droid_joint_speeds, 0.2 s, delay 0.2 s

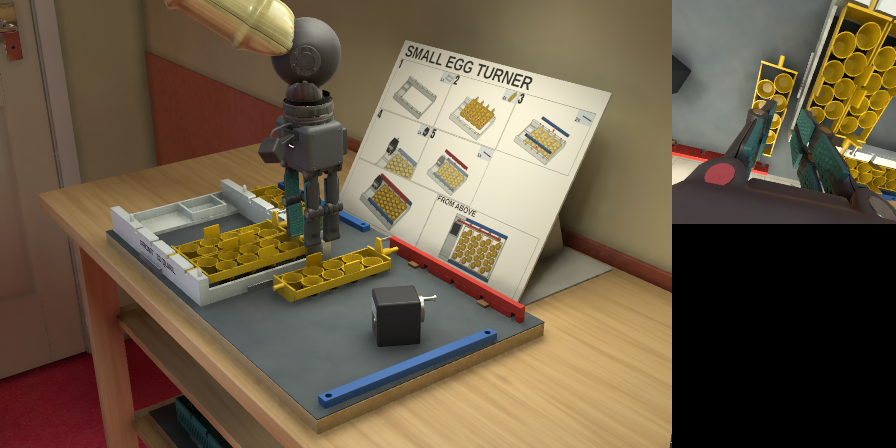R joints 134 -4 -41 94 38 -56 -33, 732 -529 98, 0 0 -100, 33 94 0, 30. Torso joints 569. Camera -108 -1208 573, 73 56 -40, 60 -80 -2

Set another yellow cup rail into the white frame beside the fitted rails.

[-0.04, 0.02, 0.02, 0.01, 0.03, 0.06, 0.02, 0.88, 0.000]
